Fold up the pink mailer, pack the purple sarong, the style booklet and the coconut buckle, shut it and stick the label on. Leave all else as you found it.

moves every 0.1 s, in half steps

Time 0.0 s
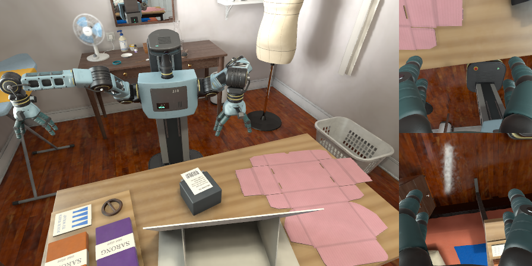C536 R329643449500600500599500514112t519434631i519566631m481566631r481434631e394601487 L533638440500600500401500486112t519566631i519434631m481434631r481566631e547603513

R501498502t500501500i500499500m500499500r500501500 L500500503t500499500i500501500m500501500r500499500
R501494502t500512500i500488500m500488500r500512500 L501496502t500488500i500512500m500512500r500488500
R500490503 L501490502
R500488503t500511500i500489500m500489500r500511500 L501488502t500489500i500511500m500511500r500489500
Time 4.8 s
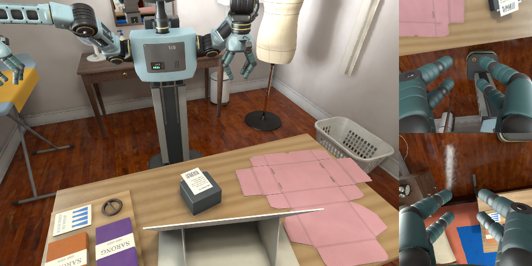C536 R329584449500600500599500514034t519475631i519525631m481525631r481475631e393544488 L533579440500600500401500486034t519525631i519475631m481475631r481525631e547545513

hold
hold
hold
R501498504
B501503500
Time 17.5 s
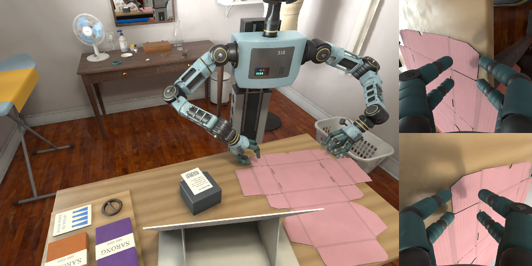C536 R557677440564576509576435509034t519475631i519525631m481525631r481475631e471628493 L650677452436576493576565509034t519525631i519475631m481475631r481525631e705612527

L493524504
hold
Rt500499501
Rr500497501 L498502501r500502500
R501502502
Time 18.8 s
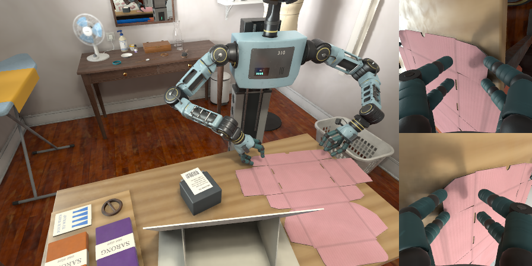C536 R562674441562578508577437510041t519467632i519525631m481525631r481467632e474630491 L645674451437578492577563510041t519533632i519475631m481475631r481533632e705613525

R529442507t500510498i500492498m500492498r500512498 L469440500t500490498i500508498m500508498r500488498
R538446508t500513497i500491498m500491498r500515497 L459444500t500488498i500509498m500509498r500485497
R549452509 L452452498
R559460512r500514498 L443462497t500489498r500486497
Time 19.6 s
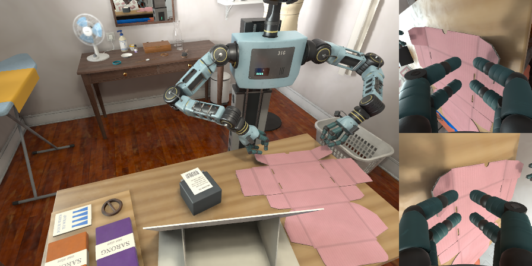C536 R565665441567574504574433508013t519483629i519513628m481513628r481487628e473628490 L642665451433574487573568510014t518517629i519487628m481487628r481513628e707607526

R430556518487522475500t500492503r500489503 L557554536482480522500t500508502e519364495
R447572530484524471500t500493502 L540572540479476522500
R464568529485522476500i500506501m500506501 L529570533481476518500
R479546522490516485500 L522548524
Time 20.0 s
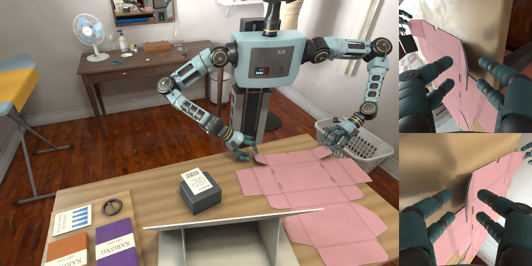C536 R556675445577563490564423505033t519475631i519524631m481524631r481476631e464622505 L649675457427562472562577511034t518525631i519475631m481475631r481524631e709590526

hold
L504506505
hold
hold
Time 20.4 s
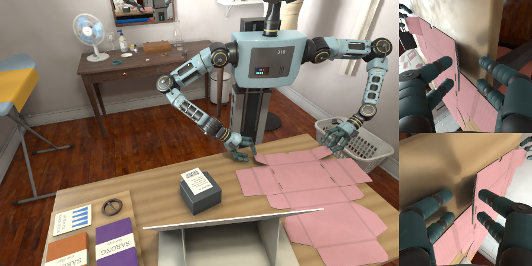C536 R556677446578562487563422504033t519475631i519525631m481525631r481475631e463621507 L650677457427562469561578511034t518525631i519475631m481475631r481525631e709590526

hold
R522498498 L479498494
R542500494 L460498486
R559500490 L447498479
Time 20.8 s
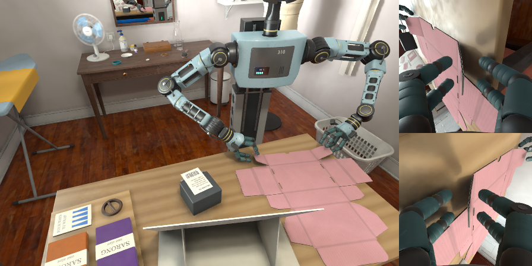C536 R560677445578562487563422504034t519475631i519525631m481525631r481475631e465624506 L646677456427562470562578511034t518525631i519475631m481475631r481525631e709593527

R559500490t500506500i500496500m500496500r500505500 L447498476t500495500i500505500m500505500r500495500
R542500494 L462500482499498498500
R520502496i500496500m500496500r500505500 L480502491t500495500r500494500
R503504500t500506500i500496500m500496500r500505500 L493504498t500495500i500505500m500505500r500494500
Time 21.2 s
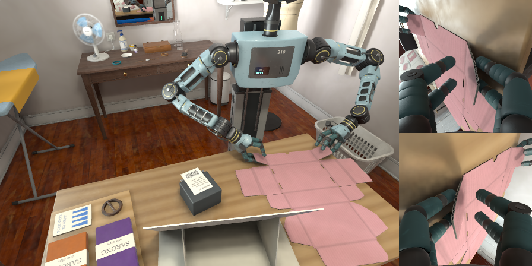C536 R566677444577562487563422504024t519481631i519521631m481521631r481480631e469629503 L640677453428562469562578511025t518520631i519479631m481479631r481520631e708603529

R496504501t500506500i500496500m500496500r500505500 L501504502t500495500i500505500m500504500r500494500
R496504501t500506500i500496500m500496500r500505500 Lt500495500m500504500r500494500
R496504501t500506500i500496500m500496500r500505500 L504504502t500495500i500505500m500505500r500494500
R496504501t500506499i500496500m500496500r500505500 L504504502t500495500i500504500r500494500
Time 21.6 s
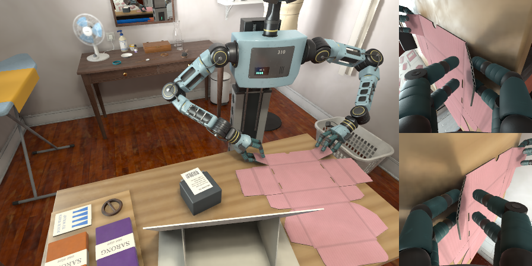C536 R566678444577562487563422504013t519488631i519517631m481517631r481486631e469630504 L641678453428562469562578511013t518514631i519485631m481484631r481513631e707603530

R496504501t500506499i500496500m500496500r500505500 L504504502t500495500i500504500m500504500r500494500
R496504501t500506500i500496500m500496500r500505500 L503504503t500495500i500505500m500504500r500494499
R494504505i500496500m500496500r500505500 L502504506t500495500m500504500r500494499
R495502522t500504500i500496500m500496500r500505500 L498502523t500495500i500504500m500504500r500494500
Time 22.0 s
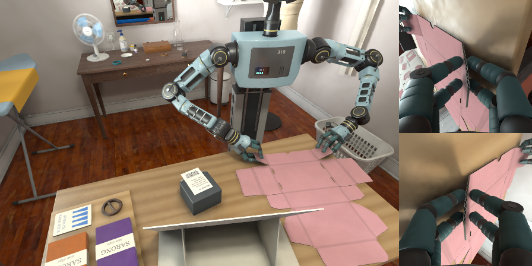C536 R565679444577562487563422504002t518494631i519512631m481512631r481491631e469629504 L641679453428562469562578511003t518508631i519489631m481489631r481507631e707604530

R493500542501500502500i500501500m500501500r500505500 L496500542t500495500i500505500m500505500r500496500
R493498558t500505498i500495498m500495498r500505498 L493498558i500500501r500501500
R492498563500500503500t500512494i500483492m500483492r500516491 L491496564500502497500t500496498i500507497m500507497r500493496
R492498563t500519489i500472484m500471484r500525483 L491498564t500488493i500519489m500519490r500480488
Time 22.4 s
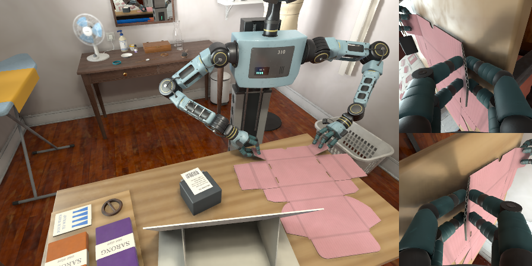C536 R564679453577563487564423504000t519496631i519510630m481510630r481496630e466625507 L640678462428562469562578511000t518506631i519490631m481491631r481506631e709594528

R492498563t500520487i500471482m500470482r500527481e485476517 L491500564502500496500t500481488i500530481m500528482r500470480e502438483
R491498564500498503500m500472482e473458514 L493500565t500480487i500531479m500529480r500469478e501458504
R492498566t500519488 L496498565500500497500t500481488i500530480m500529481r500470479
R492498566500500503500 L495496566500500497500
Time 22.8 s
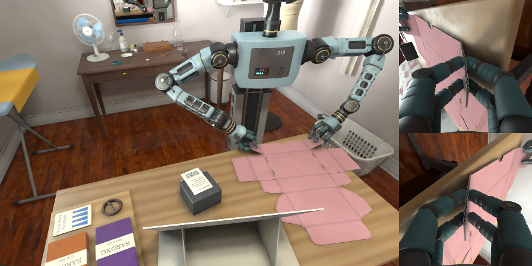C536 R563678463576564487565424505000t519497630i519510630m481509630r481496630e461619510 L639678472429563469563576511000t518504630i519492630m481492630r481505630e709585527

R491500562t500514492i500478488m500478488r500520487 L495498563500500497500t500486492i500523487m500522487r500477486
R493498545t500505498i500492497m500492497r500507497 L495498545t500495497i500508496m500508496r500492496
Rt500499500i500501500m500501500r500499500 Lt500501500i500499500m500499500r500501500
Rt500497500i500503500m500503500r500497500 Lt500503500i500497500m500497500r500503500
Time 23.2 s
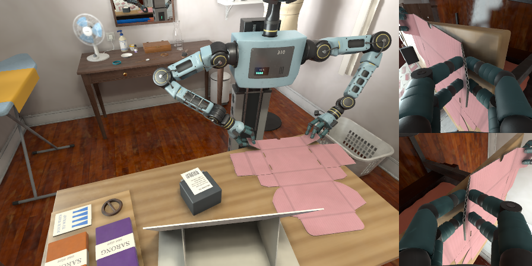C536 R562678470576564487565424504000t519495631i519511630m481511630r481494630e459614512 L638678479430564469564576512000t518506630i519490631m481490631r481507631e709583531

Rt500495500i500505500m500505500r500495500 Lt500505500i500495500m500495500r500505500
Rt500484499i500518500m500518500r500481500 Lt500517500i500483500m500483500r500519500
Rt500480500 L500500503t500518500
Rt500485501i500510501m500510501 Lt500513500i500490500m500489500r500514500
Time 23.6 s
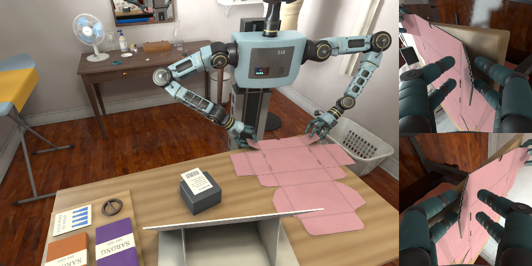C536 R562678470576564487565424504031t519478630i519526631m481525631r481479631e459614512 L638678479430564469564576512028t518520630i519476631m481476631r481522631e709583531

Ri500501500m500502500r500494500 Lt500506501m500496500r500506500
Lt500506502
Rm500499500r500499501 Lt500507502
Lt500508502
hold
Lt501509502
Rr500498500 Lt501510502
Lt501511502
Rr500497500
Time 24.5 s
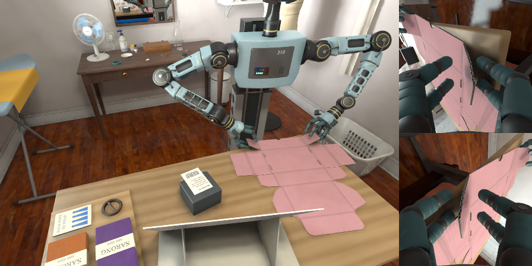C536 R562678470576564487565424505034t519475632i519525631m481525631r481476631e459613512 L638678479430564469564576512031t519522631i519475631m481475631r481525631e709583532

Lt500512502
Rr500497501
Lt500513501
R497498503r500497501 L505502503t500514501
R475490507r500496501 L526494513
R452480511501500502500 L546484522500500500500t501514502
R444476507508506501500r500498500 L556480519508494501500e490466542
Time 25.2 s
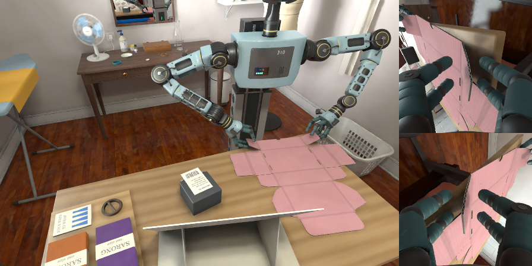C536 R558677470575564487565424504034t519475632i519525631m481525631r481473632e457607511 L641676481430564469564576512036t519527631i519475631m481475631r481525631e708580534

R452476495518512500500r500501499 L550480508518488503500e491472530
R466482484530518502500 L538482492528482506500t500498500e494484515
R479484474537522501500r500502500 L528486480535476508500t499491499e498494507
R483488470540526501500 L523488474538474508500t499490499e500500497
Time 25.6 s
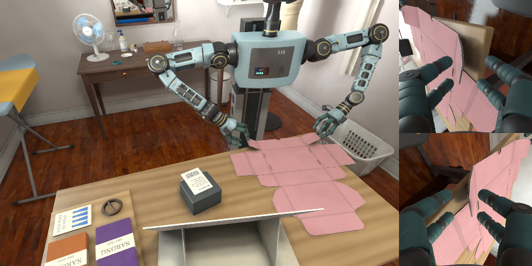C536 R552674469574567490566426488034t519475632i519525631m481525631r481474631e455596507 L648674481431566472561575527041t519532632i519475631m481475631r481525631e707576538

R486488467541528500500 L520488471540472508500e502500493
R486490467542528502500 L518488472540472508500
R489490468542528502500 L518490472540472508500
R488490466541526503500 L518490472540472508500
